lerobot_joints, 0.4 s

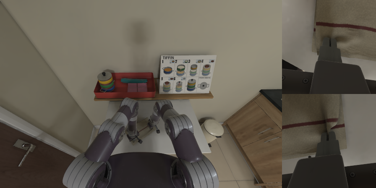R joints -12 79 25 66 -8 1 -15, 471 -105 32, 15 3 -99, 56 -82 6, 2. L joints -23 92 -6 103 1 -11 57, 353 65 33, 3 -1 -100, 57 -82 2, 1. Torso joints 885. Base. Head 0 48. Camera 22 -1 1009, 67 0 -74, 0 -100 0
{"right_j1.pos": -11.7, "right_j2.pos": 79.4, "right_j3.pos": 24.8, "right_j4.pos": 65.8, "right_j5.pos": -8.1, "right_j6.pos": 0.9, "right_j7.pos": -14.8, "right_grip.pos": 2, "left_j1.pos": -23.2, "left_j2.pos": 91.7, "left_j3.pos": -5.8, "left_j4.pos": 103.4, "left_j5.pos": 1.4, "left_j6.pos": -11.0, "left_j7.pos": 56.7, "left_grip.pos": 1, "t1.pos": 884.6, "forward.pos": 0.0, "left.pos": 0.0, "turn_left.pos": 0.0, "pan.pos": -0.1, "tilt.pos": 48.0}

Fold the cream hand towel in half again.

{"right_j1.pos": -11.2, "right_j2.pos": 81.8, "right_j3.pos": 23.1, "right_j4.pos": 65.9, "right_j5.pos": -7.9, "right_j6.pos": 0.0, "right_j7.pos": -15.5, "right_grip.pos": 0, "left_j1.pos": -23.6, "left_j2.pos": 93.4, "left_j3.pos": -5.6, "left_j4.pos": 101.8, "left_j5.pos": -0.9, "left_j6.pos": -11.4, "left_j7.pos": 59.4, "left_grip.pos": 0, "t1.pos": 884.6, "forward.pos": 0.0, "left.pos": 0.0, "turn_left.pos": 0.0, "pan.pos": -0.1, "tilt.pos": 48.0}
